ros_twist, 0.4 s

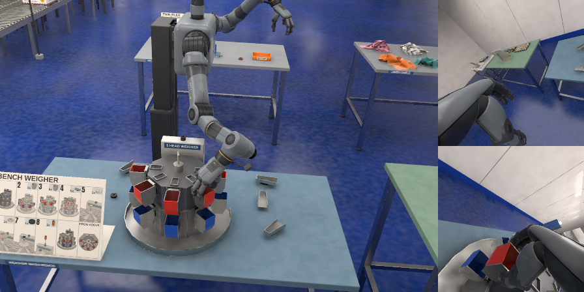R 193 -737 957, -22 20 -96, -68 -74 0, 47, tips 17 14 124, 26 77 125, 6 77 125, -13 42 57. L 470 280 1313, 1 1 -100, -86 51 0, 69, tips 17 -4 124, 27 -89 125, 6 -89 125, -13 -40 67. Base. Camera 314 -1935 1865, -6 86 -51, 99 9 5

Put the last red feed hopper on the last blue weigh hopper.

right_twist: {linear: {x: 0.000, y: -0.002, z: -0.012}, angular: {x: 0.00, y: 0.00, z: 0.00}}
right_gripper: {position: 0.032}
right_thumb: {thumb_x: 0.000, thumb_y: 0.000, thumb_z: 0.000}
right_index: {index_x: 0.000, index_y: 0.000, index_z: 0.000}
right_middle: {middle_x: 0.000, middle_y: 0.000, middle_z: 0.000}
right_ring: {ring_x: 0.000, ring_y: 0.000, ring_z: 0.000}
left_twist: {linear: {x: 0.000, y: 0.000, z: 0.000}, angular: {x: 0.00, y: 0.00, z: 0.00}}
left_gripper: {position: 0.069}
left_thumb: {thumb_x: 0.000, thumb_y: 0.000, thumb_z: 0.000}
left_index: {index_x: 0.000, index_y: 0.000, index_z: 0.000}
left_middle: {middle_x: 0.000, middle_y: 0.000, middle_z: 0.000}
left_ring: {ring_x: 0.000, ring_y: 0.000, ring_z: 0.000}
cmd_vel: {linear: {x: 0.000, y: 0.000}, angular: {z: 0.000}}
